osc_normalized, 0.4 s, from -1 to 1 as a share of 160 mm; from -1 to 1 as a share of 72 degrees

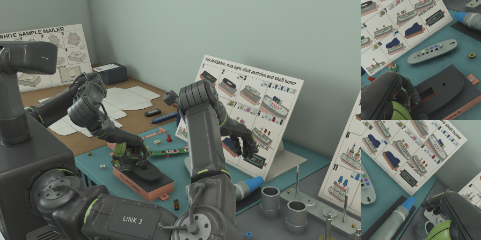R 409 -275 152, 0 1 -100, 98 18 1, 96, tips 15 -12 123, 21 106 124, 4 106 125, -13 107 122, -28 104 102. L 310 3 50, -1 -13 -99, -100 4 0, 8, tips 17 -30 107, 18 -61 109, 6 -45 62, -10 -43 56, -22 -42 51. Base. Camera -173 -929 641, 53 75 -40, 80 -59 -6

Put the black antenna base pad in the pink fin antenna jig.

[0.000, 0.002, 0.001, 0.000, 0.000, 0.000, -1.00, 0.000, 0.000, 0.000, 0.000, 0.000, 0.000, 0.000, 0.000, 0.000, 0.000, 0.000, 0.000, 0.000, 0.000, 0.000, 0.001, -0.002, -0.044, -0.004, -0.004, 0.010, 1.00, 0.000, 0.000, 0.000, 0.000, 0.000, 0.000, 0.000, 0.000, 0.000, 0.000, 0.000, 0.000, 0.000, 0.000, 0.000, 0.000, 0.000, 0.000]
